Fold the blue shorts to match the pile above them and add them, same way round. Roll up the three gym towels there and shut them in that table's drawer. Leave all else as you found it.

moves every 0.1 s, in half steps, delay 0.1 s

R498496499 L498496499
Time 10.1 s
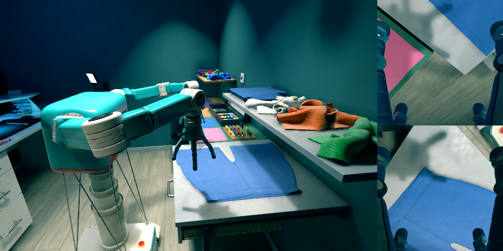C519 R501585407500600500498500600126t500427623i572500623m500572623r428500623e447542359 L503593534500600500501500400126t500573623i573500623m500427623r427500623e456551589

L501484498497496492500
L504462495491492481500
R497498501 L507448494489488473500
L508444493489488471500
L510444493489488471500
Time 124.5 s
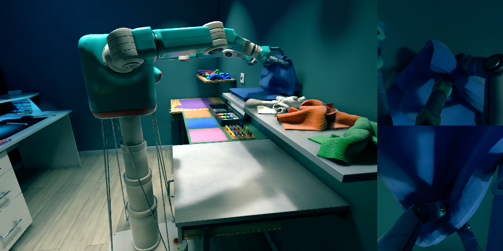C519 R613508506593535508536408486004t500505620i583500619m500523621r425500622e521484443 L609509553593535508536408486001t500529623i575500622m500515617r425500622e492493577

R473522496499500511500 L472520498499500511500
R473522496499500511500 L472522498499500511500
R473522496499500511500 L475522497499500511500
R473520496500500509500 L475522497500500509500
R475520497500500509500 L472522498500500509500
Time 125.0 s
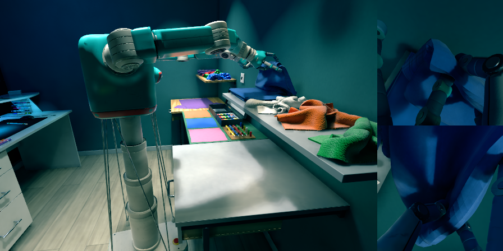C519 R606515505589545508545412487004t500505620i583500619m500523621r425500622e523484438 L602516552589545507546412487001t500529623i575500622m500515617r425500622e490494582

R475522497499500511500 L472522498499500511500
R473524496498500510500 L472520498498500510500
R473522496498500508500 L472522498498500510500
R473520496499500511500 L473522496499500511500
R473520496499500511500 L472520498499500511500
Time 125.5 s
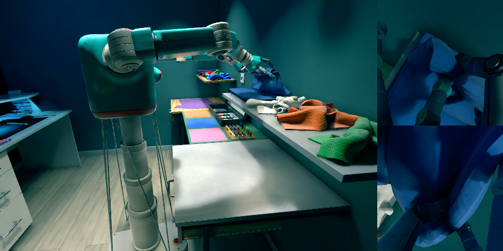C519 R600522504585553507553416488004t500505620i583500619m500523621r425500622e524486435 L595524551584553507554417488001t500529623i575500622m500515617r425500622e488496586

R471520495499500511500 L472518498499500511500
R470520497499500511500 L472518498499500511500
R470518497499500511500 L470520497499500511500
R472518498499500511500e502498496 L470520499499500511500
R473518496499502511500 L470520497499500513500
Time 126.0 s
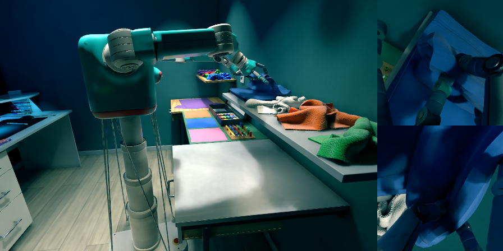C519 R592529504579561507562422488004t500505620i583500619m500523621r425500622e525487433 L587530551578562506562422488001t500529623i575500622m500514617r425500622e486496589

R470518497499500511500 L470518497499498513500
R473520496499500511500 L473518496499500511500
R484510497499500506500 L483510499
L493502501499500502500
hold
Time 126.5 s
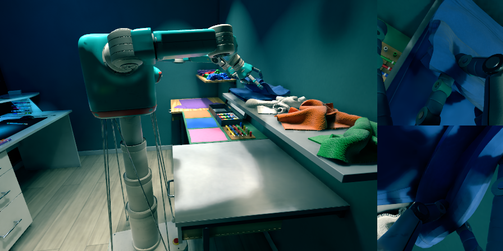C519 R587534503574567506568427488004t500505620i583500619m500522621r425500622e526488431 L581535550573568506568428488001t500529623i575500622m500514617r425500622e484497591

hold
hold
hold
hold
hold
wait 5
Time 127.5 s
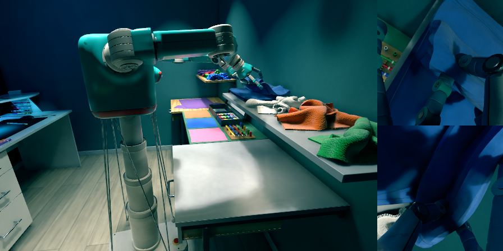C519 R587534503573568506568427488004t500505620i583500619m500522621r425500622e526488431 L581535550573568506568428489001t500529623i575500622m500514617r425500622e484497591

hold
hold
hold
hold
hold
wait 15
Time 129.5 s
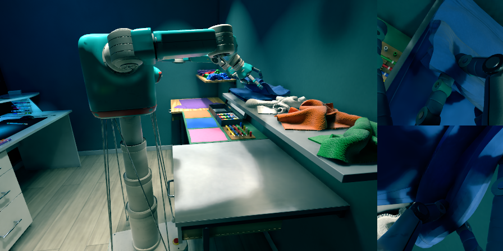C519 R587534503573568506568427488004t500505620i583500619m500522621r425500622e526488431 L581535550573568506568428489001t500529623i575500622m500514617r425500622e484497591

hold
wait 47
R487502499499500506500 L489502499500500504500
R478508499499500511500 L479506497500500509500
R475512497499500513500 L475508497499500511500
R475512497499500513500 L475510497499500513500
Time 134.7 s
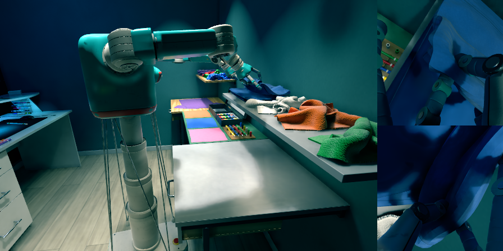C519 R585535503571570506571430488004t500505620i583500619m500522621r425500622e526488431 L579536550571571506571430488001t500529623i575500622m500514617r425500622e484497591

R477510498499500513500 L477510498499500513500
R477510498499500513500 L477510498499500513500m500526471
R477510498499500513500 L477508498500498513500
R477508498498500514500 L477508498500498515500
R477508498499500517500 L477506498499500517500
